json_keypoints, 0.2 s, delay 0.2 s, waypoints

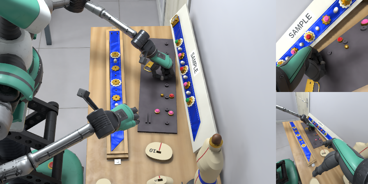R 391 -242 277, -21 37 -91, 80 60 6, 96, tips 15 -12 123, 21 106 124, 4 106 125, -13 107 122, -28 104 102. L 605 228 9, -1 0 -100, -99 13 1, 3, tips 18 -33 106, 19 -58 108, 7 -44 73, -10 -41 65, -21 -39 59. Base. Camera 394 -1116 1305, 6 70 -71, 100 -6 2
{"right": {"points": [416.0, -285.7, 386.1, 344.7, -276.3, 273.9, 437.6, -207.1, 280.7], "thumb": [15.0, -12.1, 123.1], "index": [21.1, 105.7, 124.2], "middle": [4.0, 106.3, 125.3], "ring": [-12.5, 106.7, 121.6], "little": [-28.1, 104.4, 102.2]}, "left": {"points": [605.9, 228.1, 128.5, 593.9, 229.5, 8.6, 616.5, 226.5, 8.4], "thumb": [17.8, -32.9, 106.2], "index": [18.6, -57.7, 107.9], "middle": [6.7, -43.6, 72.9], "ring": [-9.8, -40.5, 65.0], "little": [-21.4, -39.5, 58.6]}, "base": [0.0, 0.0, 0.000]}

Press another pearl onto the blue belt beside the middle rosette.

{"right": {"points": [416.4, -285.0, 387.1, 344.6, -276.3, 275.1, 437.5, -207.1, 281.0], "thumb": [14.9, -12.0, 123.1]}, "left": {"points": [604.6, 227.8, 146.3, 593.9, 229.1, 26.4, 613.8, 226.7, 26.3], "thumb": [18.0, -40.2, 103.1], "index": [19.9, -49.0, 103.8], "middle": [6.7, -43.6, 68.8], "ring": [-9.7, -40.4, 60.9], "little": [-20.5, -40.0, 55.0]}, "base": [0.3, 0.5, 0.000]}
